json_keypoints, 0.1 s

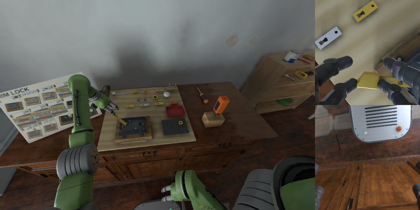R 181 -120 885, 0 0 -100, 9 100 0, 126, tips 18 -74 147, 18 74 147, -18 74 147, -18 -74 147. L 619 207 1070, 22 -26 -94, -63 -77 6, 40, tips 18 28 147, 18 -28 147, -18 -21 150, -18 23 150. Base. Camera 112 -9 1620, 68 -8 -73, -12 -99 0
{"right": {"points": [181.5, -120.8, 1005.3, 174.8, -193.2, 885.1, 187.4, -47.7, 885.5], "thumb": [18.4, -73.9, 146.7], "index": [18.4, 73.7, 146.7], "middle": [-18.4, 73.7, 146.7], "ring": [-18.4, -73.7, 146.7]}, "left": {"points": [591.7, 237.4, 1182.9, 599.7, 183.4, 1071.8, 637.6, 229.9, 1068.2], "thumb": [18.4, 28.1, 146.7], "index": [18.4, -28.0, 146.8], "middle": [-18.4, -21.4, 149.7], "ring": [-18.4, 22.5, 150.1]}, "base": [0.0, 0.0, 0.000]}

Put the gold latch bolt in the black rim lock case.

{"right": {"points": [181.3, -121.0, 1005.2, 174.8, -193.4, 885.0, 187.4, -47.8, 885.5]}, "left": {"points": [574.4, 225.3, 1182.6, 592.1, 171.6, 1072.6, 621.8, 223.4, 1068.3], "thumb": [18.4, 28.5, 146.7], "index": [18.4, -28.4, 146.8], "middle": [-18.4, -9.1, 146.4], "ring": [-18.4, 10.2, 146.7]}, "base": [0.1, 0.0, 0.000]}
